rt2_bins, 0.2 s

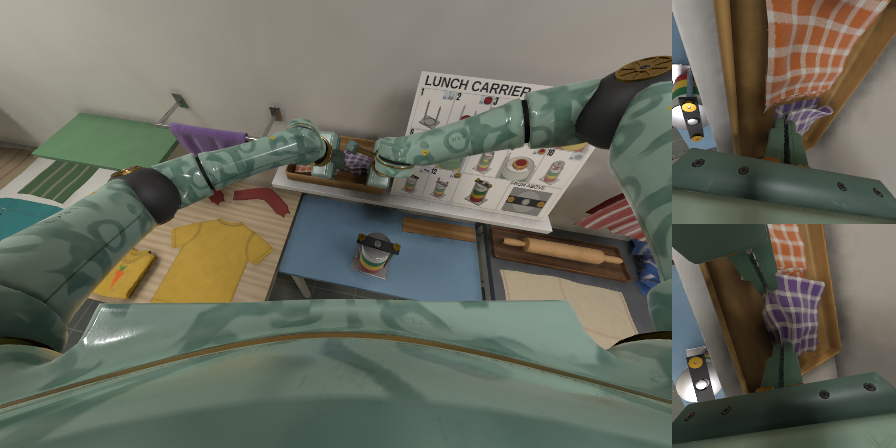R 530 -108 415, 59 7 -81, 80 -18 57, 2. L 549 -19 413, 45 -42 -79, 81 -18 55, 3. Base. Camera 77 -1 909, 48 0 -88, -1 -100 0

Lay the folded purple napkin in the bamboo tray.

0 124 129 123 128 134 129 247 124 129 123 130 134 128 246 128 128 128
